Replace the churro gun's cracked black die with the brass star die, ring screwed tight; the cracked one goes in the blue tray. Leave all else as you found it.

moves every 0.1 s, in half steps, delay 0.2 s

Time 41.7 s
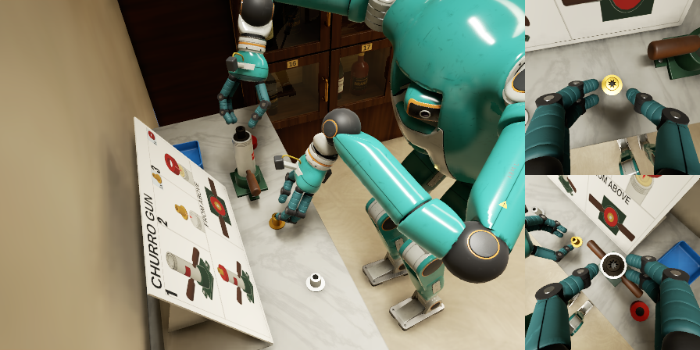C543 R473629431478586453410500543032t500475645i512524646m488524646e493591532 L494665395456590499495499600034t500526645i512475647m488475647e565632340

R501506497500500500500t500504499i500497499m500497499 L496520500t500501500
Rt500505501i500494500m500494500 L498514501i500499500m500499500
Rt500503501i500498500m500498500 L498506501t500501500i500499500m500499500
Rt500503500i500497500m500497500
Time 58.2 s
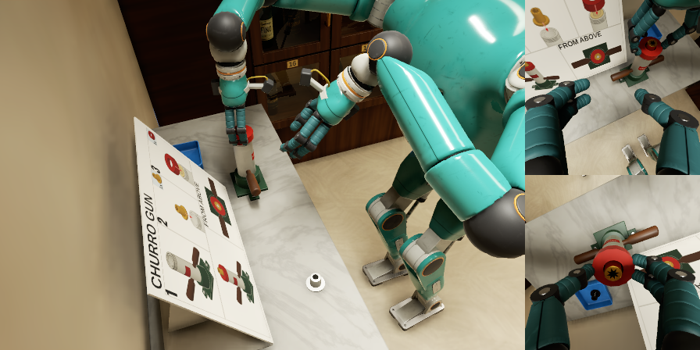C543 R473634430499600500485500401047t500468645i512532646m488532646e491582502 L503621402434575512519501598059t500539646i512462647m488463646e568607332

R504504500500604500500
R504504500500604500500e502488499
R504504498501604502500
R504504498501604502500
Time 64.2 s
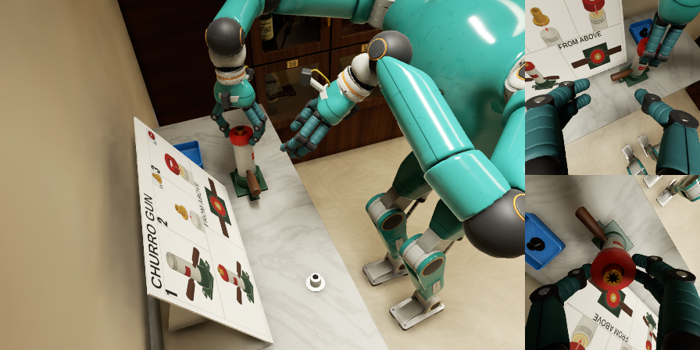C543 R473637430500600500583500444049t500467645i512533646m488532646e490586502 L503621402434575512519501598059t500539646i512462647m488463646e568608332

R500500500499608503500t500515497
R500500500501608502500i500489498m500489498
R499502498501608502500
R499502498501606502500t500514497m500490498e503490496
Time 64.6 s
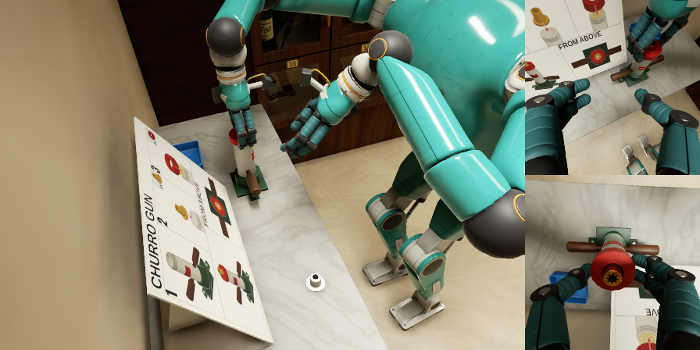C543 R473637430500600500526500403049t500466645i512532647m488532646e491584502 L503621402434575512519501598059t500539646i512462647m488463646e568608332

R500500500501606502500i500490498
R498502501500608500500e503488501
R498502501500608500500
R498500501501608502500
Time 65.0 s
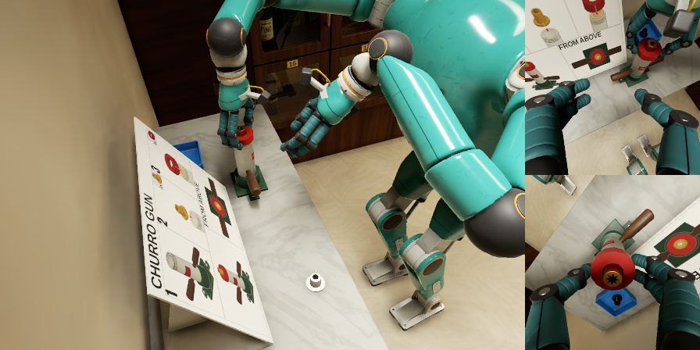C543 R473637430500600500439500421049t500466646i512532646m488532646e491582502 L503621402434575512519501598059t500539646i512462647m488463646e568608332

R498500501501608502500e502488499
R498502501501608502500
R498502501500606500500e503486501
R498502501500608500500
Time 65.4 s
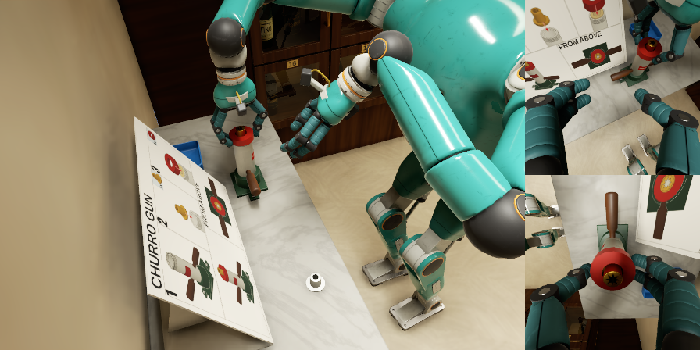C543 R473637430500600500402500480049t500466646i512532646m488532646e492580501 L503621402434575512519501598059t500539646i512462647m488463646e568608332

R498502501501608502500
R498502501501608502500e506486499
R498502501501602502500
R499500503501584502500
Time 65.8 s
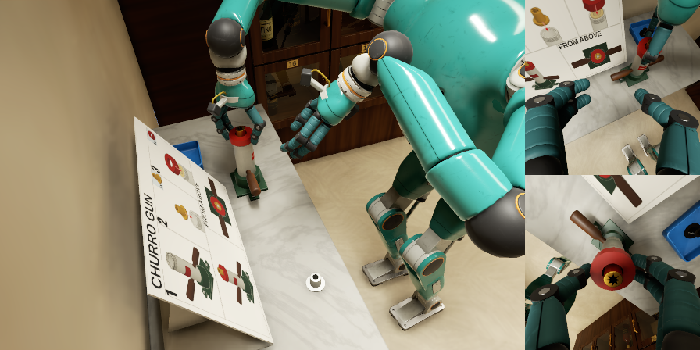C543 R473637429500600500418500558049t500466646i512532646m488532646e492578501 L503621402434575512519501598059t500539646i512462647m488463646e568607332

R499500503500560500500
R499502503500534500500
hold
hold
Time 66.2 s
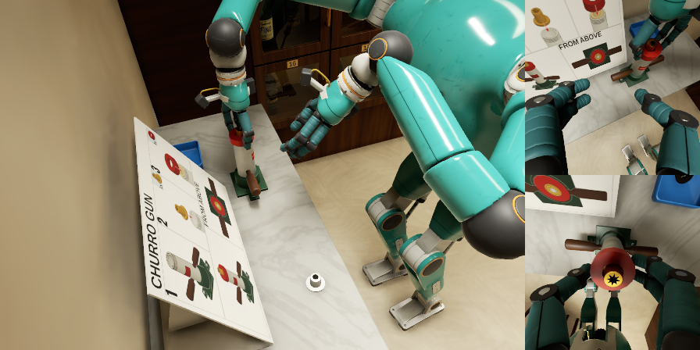C543 R473637429500600500463500593049t500466646i512532646m488532646e493575501 L503621402434575512518501598059t500539646i512462647m488463646e568608332

R498500501500496500500t500511498i500493499m500493499
R499500503500490500500t500504500i500498500m500498500
R499500503500472500500t500499500i500501500m500501500e500498500
R498502501502450499500t500498500i500502500m500502500
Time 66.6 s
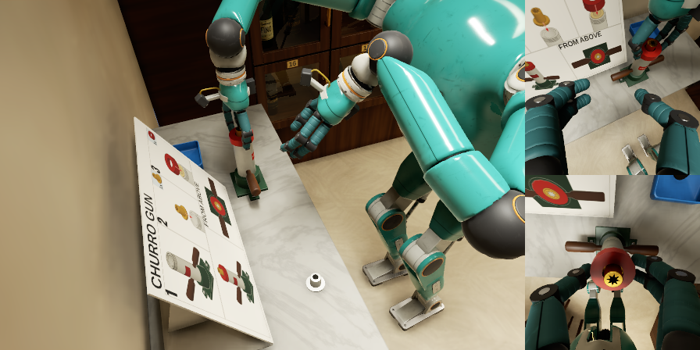C543 R473637429500600499462501593049t500466646i512532646m488532646e493575501 L503621402434575512518501598059t500539646i512462647m488463646e568608332

R498502501502424499500t500497500i500504500m500504500
R500502500500402500500i500504500m500504500
R501500502500394500500t500498500e498506505
R500500500499394498500
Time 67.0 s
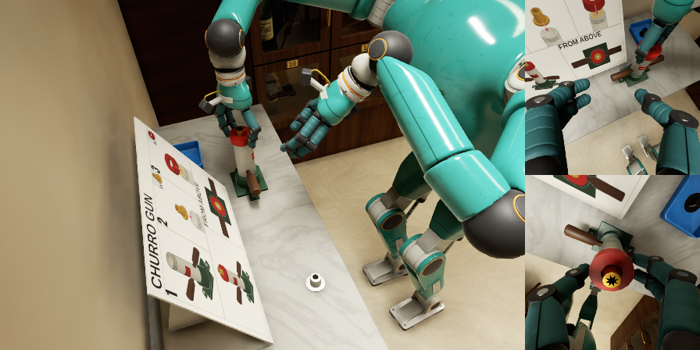C543 R472637430500600500419500559057t500462646i512535647m488535647e493577501 L503621402434575512519501598059t500539646i512462647m488463646e568608332

R499498498499394498500
R500500500500392500500
R500500500500392500500t500501500e497508499
R500500500501394497500
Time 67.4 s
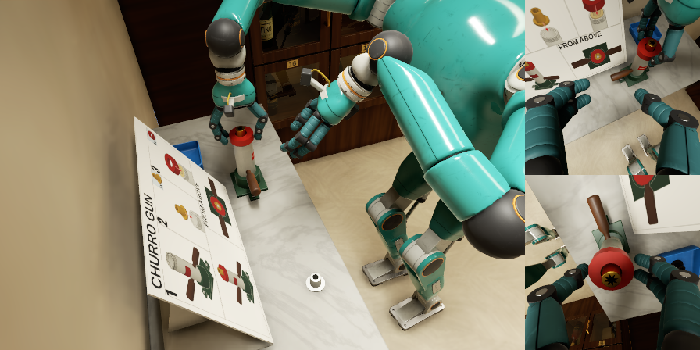C543 R472637430500600500400500492059t500461646i512537647m488537647e492579502 L503621402434575512519501598059t500539646i512462647m488463646e568608332

R502500499501394497500
R500502500500392500500e497508499
R500500500500392500500
R500498500499394498500
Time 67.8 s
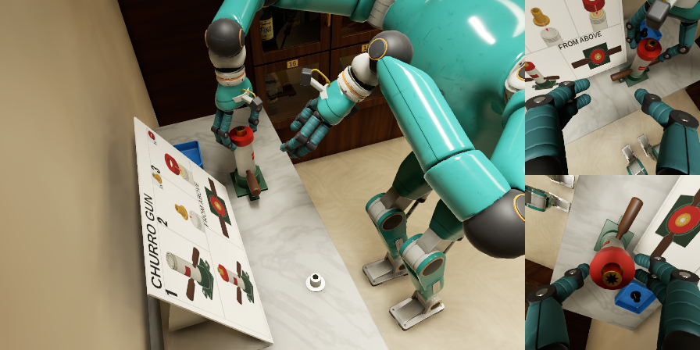C543 R473637430500600500446500416058t500461646i512537647m488537647e491582502 L503621402434575512519501598059t500539646i512462647m488463646e568608332

R502500499499394498500
R500500500500392500500e498506496
R500500500500392500500
R500500500499392498500
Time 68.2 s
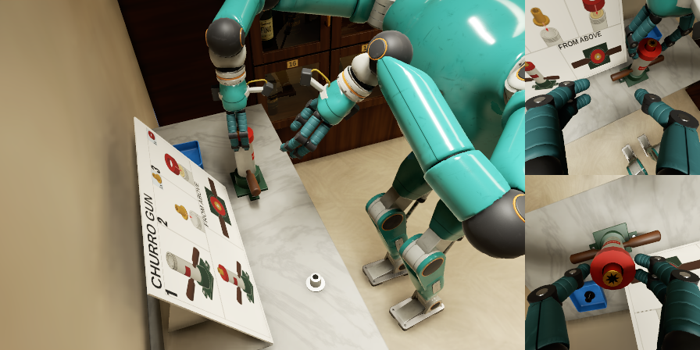C543 R473637430500600500514500401058t500461646i512537647m488537647e491584502 L503621402434575512519501598059t500539646i512462647m488463646e568608332

R500504500502392499500e499506498
R499500498500394500500
R501498497499394498500
R500500500500394500500
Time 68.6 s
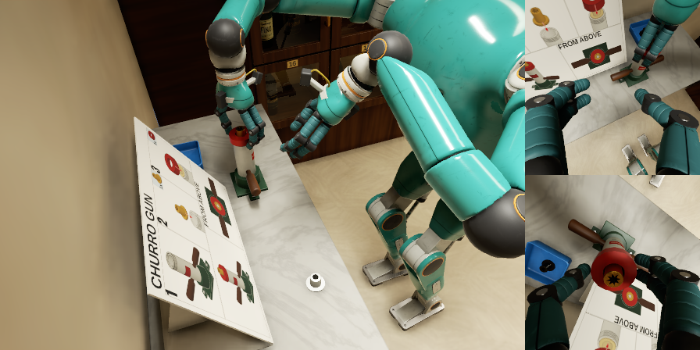C543 R472637430500600500588500452058t500461646i512537647m488537647e490586502 L503621402434575512519501598059t500539646i512462647m488463646e568608332

R500500500500392500500e499504498
R500500500500392500500
R500500500500392500500
R501500502502398499500t500505499i500496500m500496500
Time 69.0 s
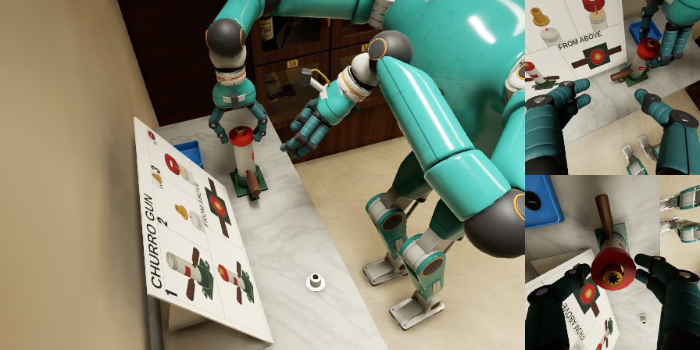C543 R472637429500600500595500531058t500461646i512537647m488537647e490588502 L503621402434575512519501598059t500539646i512462647m488463646e568608332

R500500500500416500500i500495500m500495500e499502498
R500500500500440500500t500505500i500495500m500495500
R500500500500470500500t500505499
R500500500500498500500t500518496i500488498m500488498
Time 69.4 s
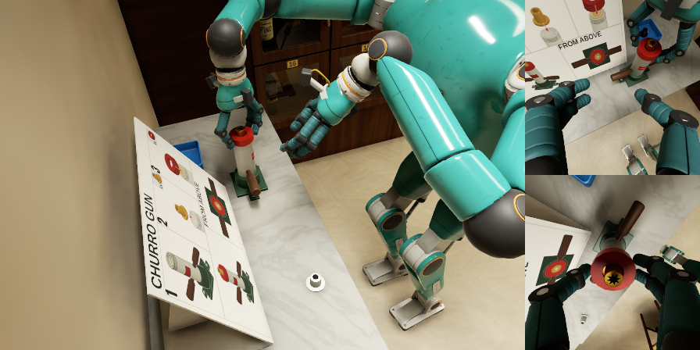C543 R473637430500600500562500579052t500465645i512534647m488534647e490589501 L503621402434575512519501598059t500539646i512462647m488463646e568608332

R498500501500526500500t500528491i500479495m500479495
R498500501500548500500t500526492i500481495m500480495
R501500502500574500500t500524493i500481495e501492502
R501500502500596500500t500520495i500484497m500484497
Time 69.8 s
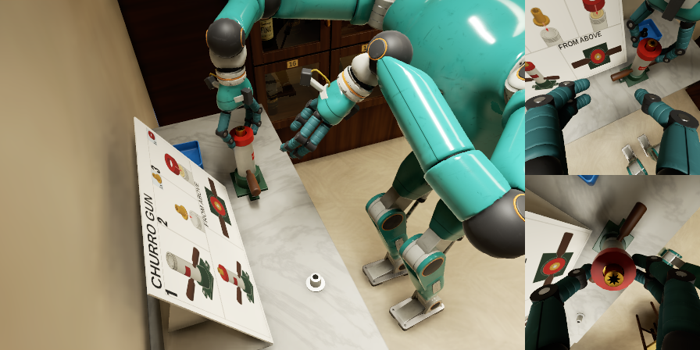C543 R472637429500600500570500571048t500468645i512532647m488533647e490589501 L503621402434575512518501598059t500539646i512462647m488463646e568608332

R500500500500606500500t500518496i500486497m500486497
R500500500500608500500t500516497i500488498m500487498e502490499
R500500500501608502500t500515497i500488498m500488498
R500500500501608502500t500514497i500489498m500489498
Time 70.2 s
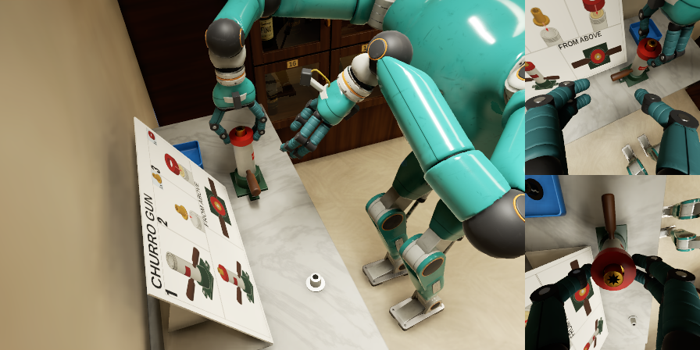C543 R473637430500600500599500513048t500467645i512532646m488533647e490588502 L503621402434575512519501598059t500539646i512462647m488463646e568608332

R500500500501606502500t500513497i500489498e502494504
R500500500501606502500i500490498m500490498
R500502500500608500500t500512497e503486501
R499502498498608501500
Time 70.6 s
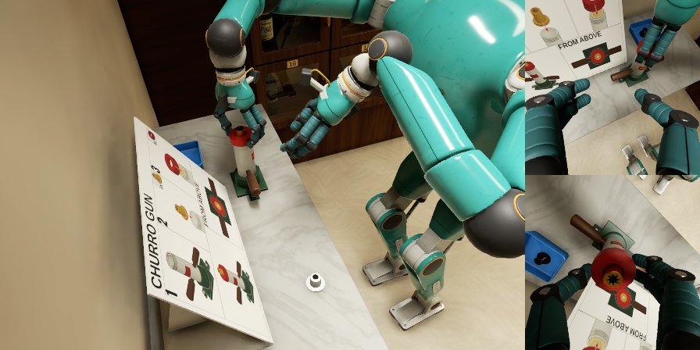C543 R473637430500600500577500437049t500467645i512533647m488533647e490586502 L503621402434575512519501598059t500539646i512462647m488463646e568608332

R499500498501608502500
R499500498501606502500t500513497
R497502499501608502500t500514497m500490498e503490501
R498500501501608502500t500515497m500490498
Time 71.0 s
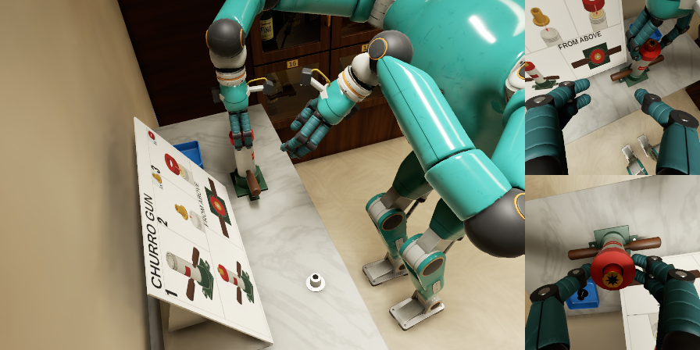C543 R473637430500600500507500400049t500466645i512532646m488532646e491584502 L503621402434575512519501598059t500539646i512462647m488463646e568608332

R498500501501608502500i500490498
R497502499501608502500e504488503
R498500501500606500500
R498500501500606500500
